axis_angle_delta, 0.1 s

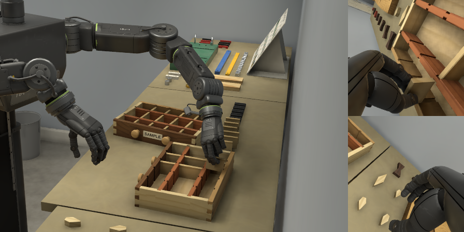R 522 -255 218, 0 1 -100, 96 27 0, 39, tips 13 14 104, 18 65 106, 3 65 105, -10 65 103, -23 67 91. L 662 125 85, 38 9 -92, -23 97 1, 3, tips 13 -29 104, 20 -45 105, 7 -44 104, -9 -36 47, -18 -35 43. Base. Camera 1162 -1037 720, -45 81 -38, 87 50 4

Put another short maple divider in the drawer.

right position: 0.0 0.0 0.0; gripper: 3.9; thumb: 0.0 0.0 0.0; index: 0.0 0.0 0.0; middle: 0.0 -0.1 0.0; ring: 0.0 0.0 0.0
left position: -0.1 -0.1 -0.3; rotation: -0.10 0.99 -0.07 0.8; gripper: 0.0; thumb: 0.0 -1.4 -0.5; index: -0.1 0.3 -0.1; middle: -0.3 0.9 -0.5; ring: 0.0 0.0 0.0; little: 0.0 0.0 0.0
base: 0.0 0.0 0.0
